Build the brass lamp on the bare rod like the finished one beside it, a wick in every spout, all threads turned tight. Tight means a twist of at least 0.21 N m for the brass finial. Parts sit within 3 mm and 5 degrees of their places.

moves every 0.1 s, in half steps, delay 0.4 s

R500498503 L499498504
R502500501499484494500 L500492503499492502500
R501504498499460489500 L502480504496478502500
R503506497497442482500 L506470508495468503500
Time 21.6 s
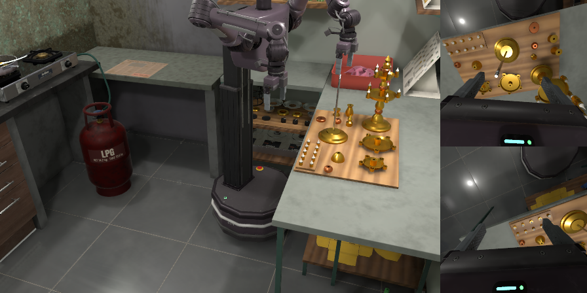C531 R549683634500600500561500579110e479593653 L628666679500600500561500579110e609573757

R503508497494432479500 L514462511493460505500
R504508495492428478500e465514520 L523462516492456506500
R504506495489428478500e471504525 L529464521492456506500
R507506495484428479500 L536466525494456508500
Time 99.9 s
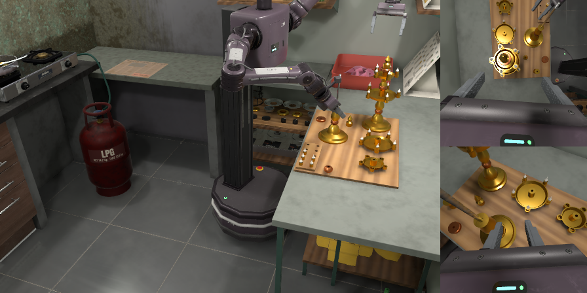C531 R627709653564574519528500404042e508650629 L681638710483593469411500546110e639583790

R585556500
R577558507
R556552510
R534538510
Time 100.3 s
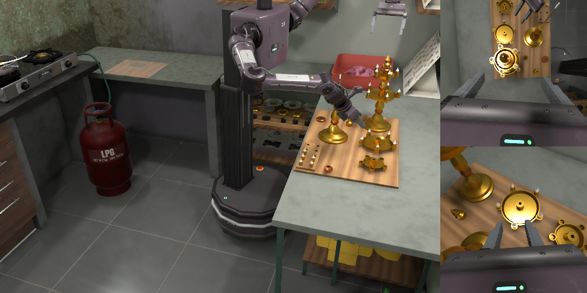C531 R647718647564574520529501404042e528655630 L681638710483593469411500546110e639583790

R513522506
hold
R497498500
hold
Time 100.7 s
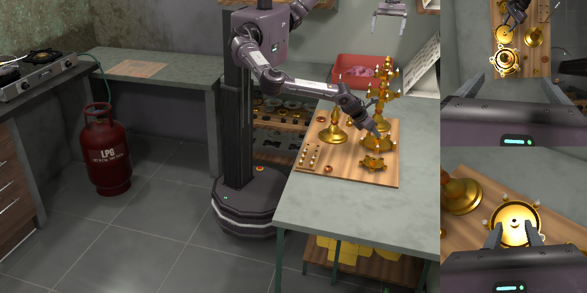C531 R664730647564574520529501404042e546660637 L681638710483593469411500546110e639583790

R499500502
R505514504
R509528505
R510532503
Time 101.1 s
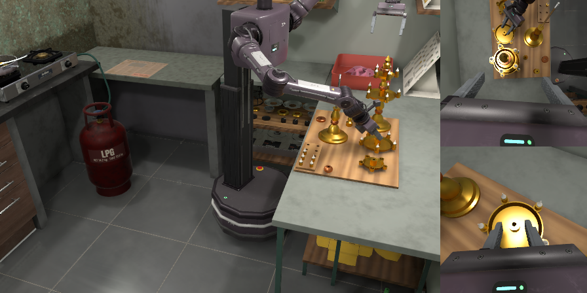C531 R666733648564574519528500404042e548661639 L681638710483593468411500546110e639583791

R507530504500500500460
R505518504498500499460
R502508501498500499460
R499502502500500500460
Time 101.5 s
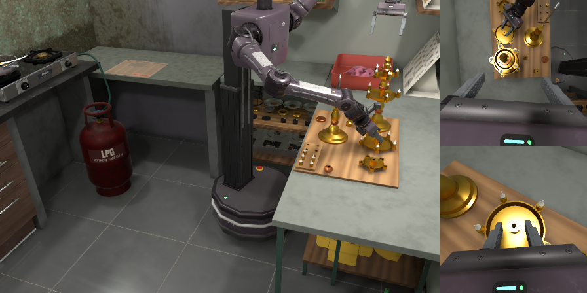C531 R668737648564574519528500404042e550662641 L681638710483593468411500546110e639583790

hold
hold
hold
hold
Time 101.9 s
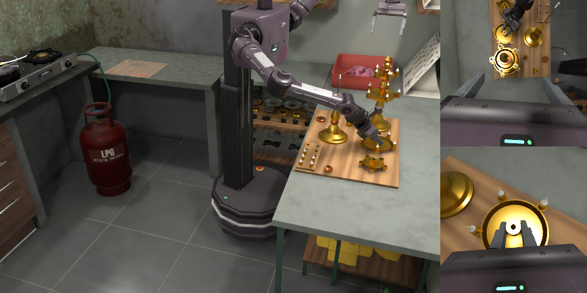C531 R669741649564574519529500404025e553664643 L681638710483593468411500546110e639583790

hold
R496480502
R494458501
R493424502500496497500
R482404503501492498500
R472396503501490498500
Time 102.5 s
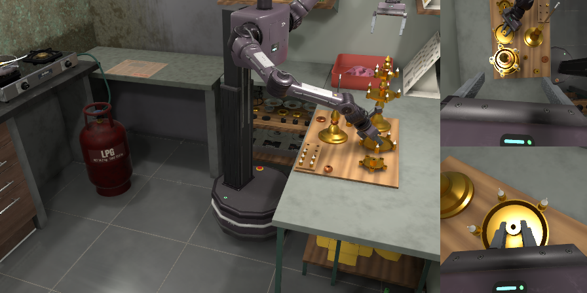C531 R669741649564574519528500404025e553664643 L681638710483593468411500546110e639583790

R469396503501490498500
R466400503500488500500
R466398503500486500500
R465400502501486498500
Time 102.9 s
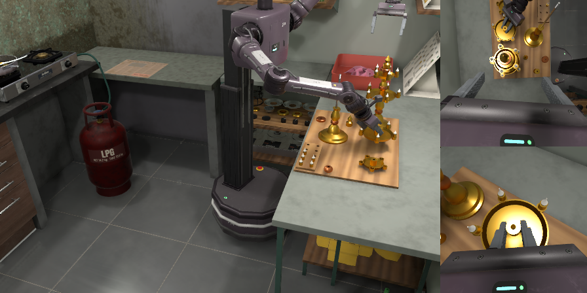C531 R666726649563575521532500405025e549659638 L681638710483593469411500546110e639583791

R462400502501488498500
R461398504501488498500
R461398504500486497500
R462398502498488499500
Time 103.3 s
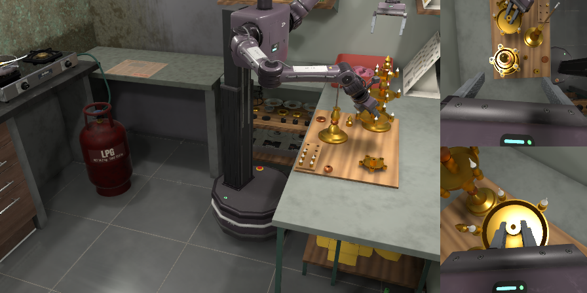C531 R659705649561575527540500409025e542649633 L681638710483593469411500546110e639583791

R462400502500488500500
R465402505501488498500
R466408503501490498500
R473426504500492500500
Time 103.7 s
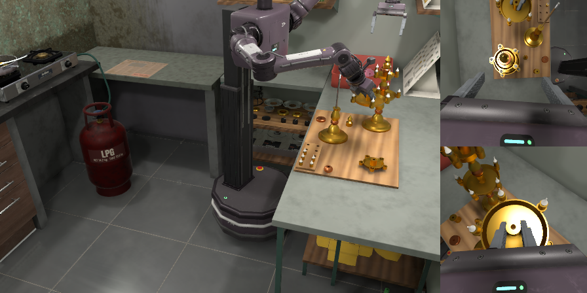C531 R651684650559574532549500413025e536641630 L681638710483593469411500546110e639583791

R482446503500494500500
R490470502
hold
hold
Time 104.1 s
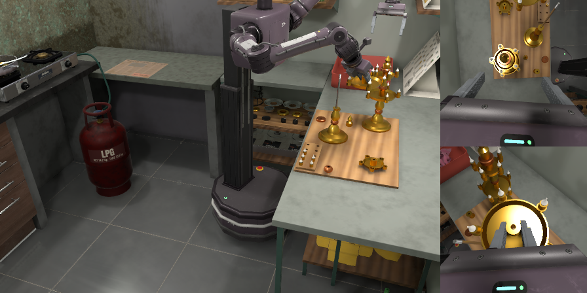C531 R643665650556574537555500417025e532632629 L681638710483593469411500546110e639583790

hold
R486494517
R471492535
R456488557
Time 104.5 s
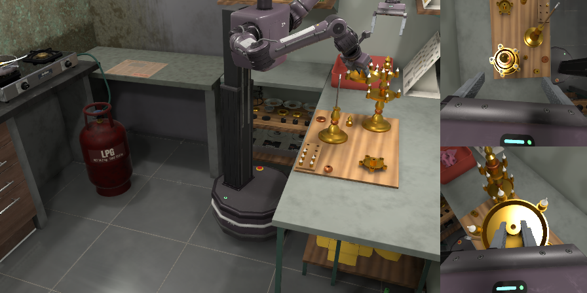C531 R642660650555575538557500418025e532629629 L681638710483593469411500546110e639583790

R443486572501498498500
R440488575
R447492570
R461504553
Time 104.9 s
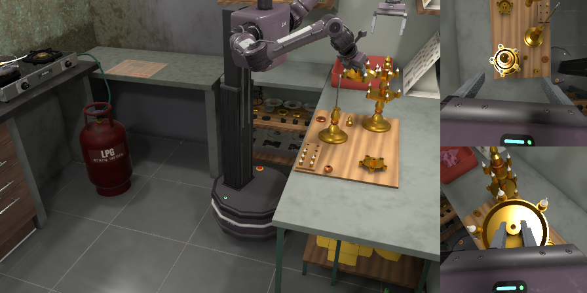C531 R638660655555575538557500418025e530630628 L681638710483593469411500546110e639583790

R476514532
R489518514
R493518505
R496518502
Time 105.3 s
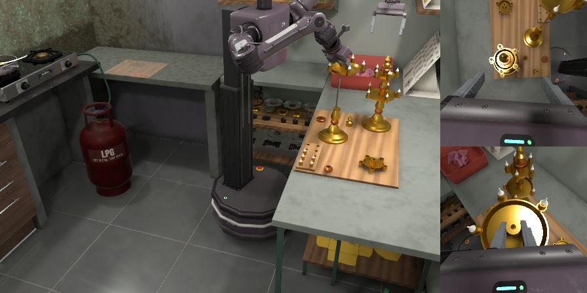C531 R627658670555574538557500418025e521632627 L680638710483593468411500546110e639583790

R496516502
R499508502
R499498502
hold
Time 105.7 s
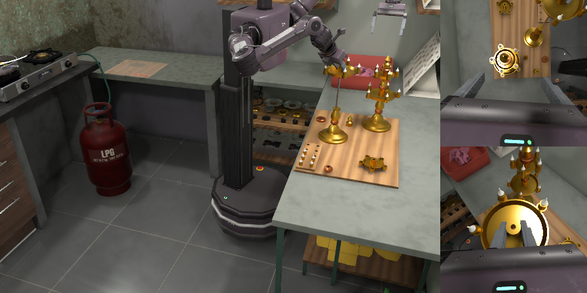C531 R625663673555574539557500418025e519634627 L681638710483593469411500546110e639583790

hold
R497514503
R499536502
R497562500
R497580500e486526501
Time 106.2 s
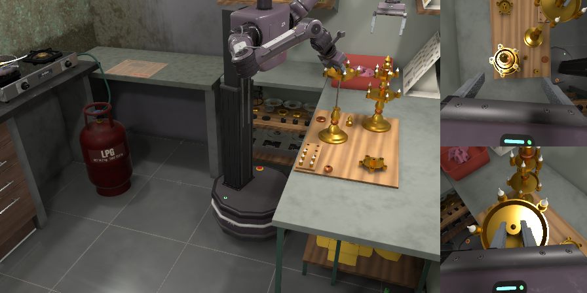C531 R625665673555574539557500418025e518636627 L681638710483593469411500546110e639583790

R496594502
R496592502
R496584502
R497572500
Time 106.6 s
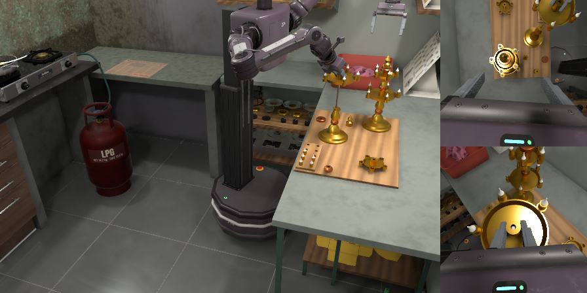C531 R625673673555574538557500418025e517639627 L681638710483593468411500546110e639583790

R499552502
R497534503500500500513
R497516503
R499504502
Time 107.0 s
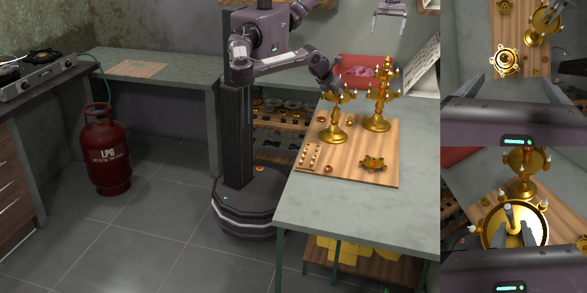C531 R625694673555574539557500418025e514646628 L681638710483593469411500546110e639583790

R497498500
hold
hold
hold
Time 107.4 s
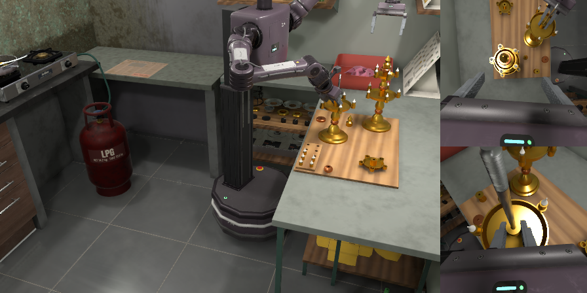C531 R625703673555574539557500418025e514649628 L681638710483593469411500546110e639583790

R499500502
hold
hold
R487484494
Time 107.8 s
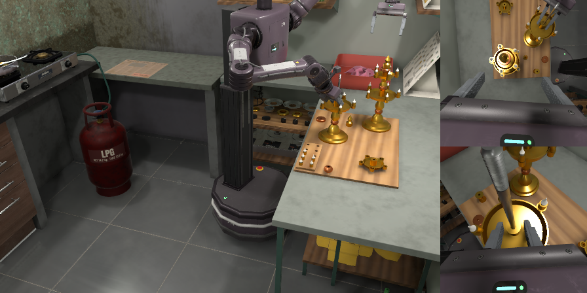C531 R625703673555574539557500418038e514649628 L681638710483593468411500546110e639583790

R474466484500500500504
R460448470
R449440455500498500511
R449452442
R455472432500498500504
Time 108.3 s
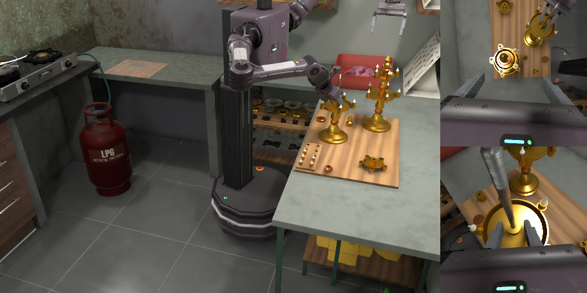C531 R624702672555574539557500418038e513649628 L681638710483593469411500546110e639583790

R465502419
R475526414
R480548414500502500500
R485560418
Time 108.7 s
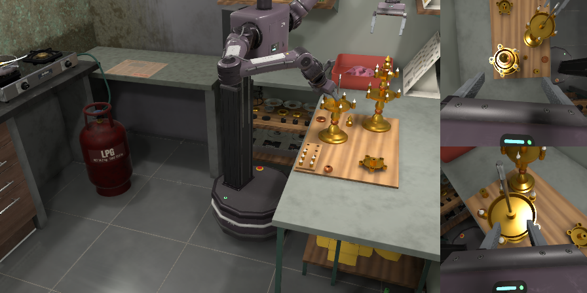C531 R614691663555574539558500418049e501643629 L680638710483593468411500546110e639583790

R487566422500504500500
R489570426500506500500
R487572427497508500500
R489572429497508500500e522510495
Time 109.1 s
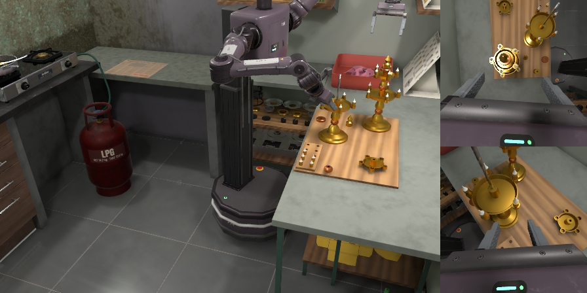C531 R608696644555574539558500418053e495642630 L681638710483593469411500546110e639583790

R488572430500508500500e531516494
R487570427500508500500e533520498
R485572428499508502500
R485564430497508500500
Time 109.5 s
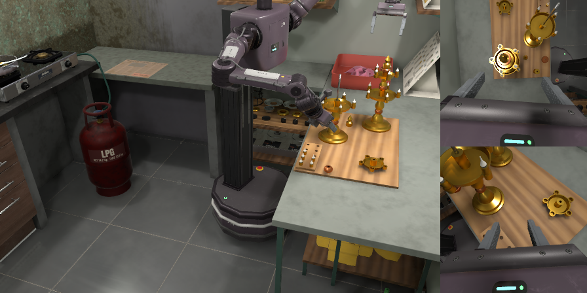C531 R606711626556574537555500416053e497646630 L681638710483593469411500546110e639583790

R488548446
R489532463
R494514482498502499500
hold
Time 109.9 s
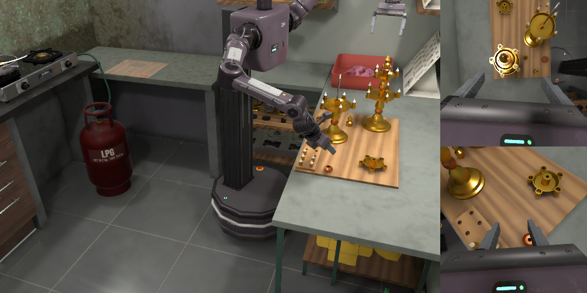C531 R603728610558574534550501413053e504649629 L680638710483593469411500546110e639584790

hold
hold
hold
hold
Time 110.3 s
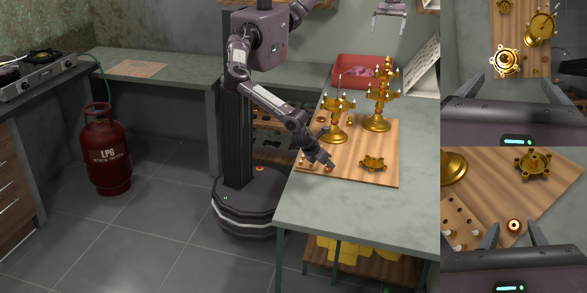C531 R601736601559574532548500412053e509652629 L681638710483593469411500546110e639584790

R500498503
R502498504
hold
hold
hold
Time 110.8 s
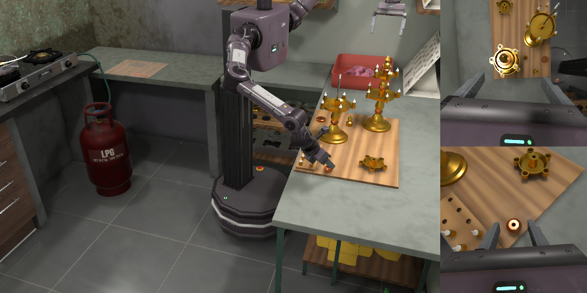C531 R601736601559574532548500412053e509652629 L680638710483593469411500546110e639584790

R503514505
R508528509
R510532510
R509528508500500500460
R505518507500500500460
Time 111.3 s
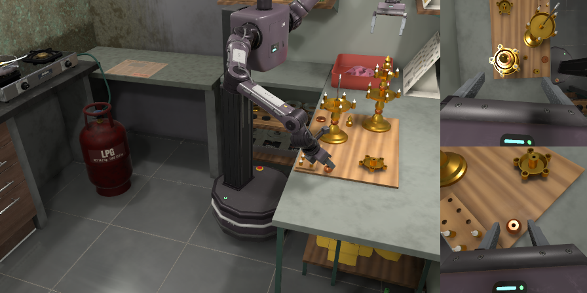C531 R601736601559574532547499412053e509652629 L680638710483593469411500546110e639584790

R502506504499500502460
R500500503
R500498503500500500460
R500498503500500500464
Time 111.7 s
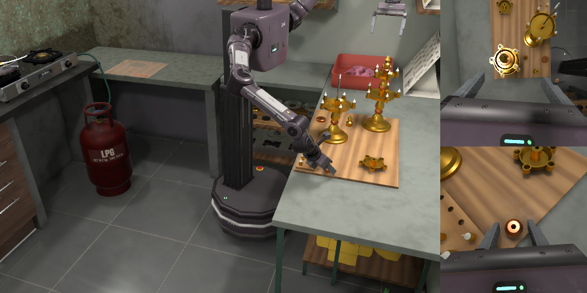C531 R603744602559574532548500412053e513655630 L681638710483593469411500546110e639584790

hold
hold
hold
hold
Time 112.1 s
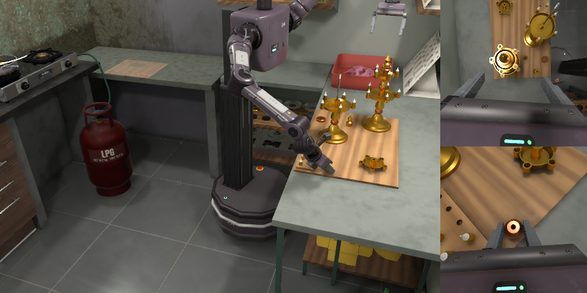C531 R603744602559574532548500412035e514656630 L680638710484593469411500546110e639584790

hold
R501476506
R504450511
R511424525
R517410540
R525402549
R528404554
